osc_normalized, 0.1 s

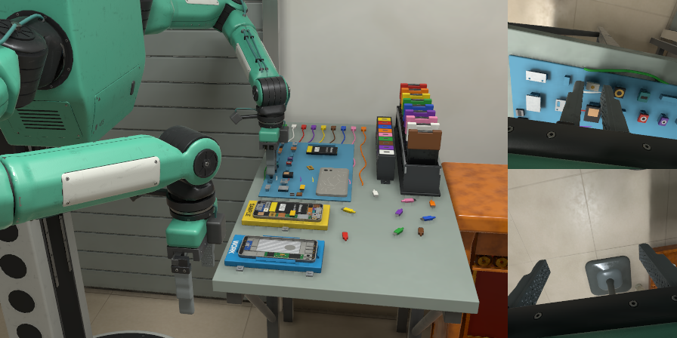R 394 -360 149, 0 0 -100, 0 100 0, 110. L 401 317 35, 0 0 -100, -2 100 0, 22. Base. Camera 626 -1063 666, -18 89 -41, 98 18 -3

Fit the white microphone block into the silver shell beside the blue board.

[0.000, 0.000, 0.000, 0.000, 0.000, 0.000, -1.00, 0.003, 0.000, -0.005, 0.000, 0.001, -0.014, 0.61, 0.000, 0.000, 0.000]
